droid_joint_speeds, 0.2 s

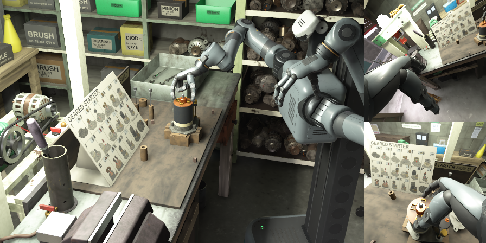R joints 84 86 -71 139 62 -66 121, 543 -106 999, 19 48 -85, 89 -46 -6, 47, tips 16 -3 124, 26 76 125, 6 45 63, -13 42 57. L joints -56 90 125 113 119 -115 27, 250 422 1249, 0 1 -100, -100 0 0, 96, tips 17 13 122, 29 -106 123, 6 -107 125, -18 -107 121. Torso joints 515. Base. Camera 677 1584 1848, -7 -87 -49, -100 8 -1

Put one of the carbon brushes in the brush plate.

[0.02, 0.00, 0.03, -0.02, 0.05, -0.01, -0.03, 0.50, -0.001, 0.010, 0.000, 0.006, 0.044, 0.000, 0.000, 0.000, 0.030, -0.001, -0.001, 0.022, 0.00, 0.01, 0.00, 0.00, 0.00, 0.00, 0.00, 0.00, 0.000, 0.000, 0.000, 0.000, 0.000, 0.000, 0.000, 0.000, 0.000, 0.000, 0.000, 0.000, 0.000, 0.000, 0.000, 0.00]
